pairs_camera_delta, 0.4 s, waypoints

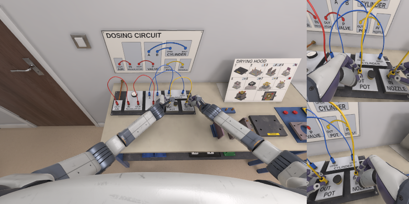R 224 6 838, -58 19 79, 43 -76 50, 0, tips 16 38 124, 16 61 125, 7 45 62, -10 43 56, -22 41 51. L 103 7 840, 59 24 77, 34 79 -51, 0, tips 16 -37 123, 16 -60 126, 7 -45 63, -10 -43 56, -22 -41 51. Base. Head 0 55. Camera 755, 0 -57 -82

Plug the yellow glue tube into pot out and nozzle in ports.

R: position x=-1 y=+2 z=+0 rotation rx=-0.4 ry=+0.0 rz=-0.1 grip=+6 thumb thumb_x=+0 thumb_y=-5 thumb_z=+0 index index_x=-1 index_y=+5 index_z=+0 middle middle_x=+0 middle_y=+0 middle_z=+0 ring ring_x=+0 ring_y=+0 ring_z=+0 little little_x=+0 little_y=+0 little_z=+0 | L: position x=+1 y=+2 z=-1 rotation rx=-0.6 ry=-0.1 rz=+0.1 grip=+6 thumb thumb_x=+0 thumb_y=+5 thumb_z=+0 index index_x=-1 index_y=-5 index_z=+0 middle middle_x=+0 middle_y=+0 middle_z=+0 ring ring_x=+0 ring_y=+0 ring_z=+0 little little_x=+0 little_y=+0 little_z=+1 | base forward=+0 left=+0 turn_left=+0.0
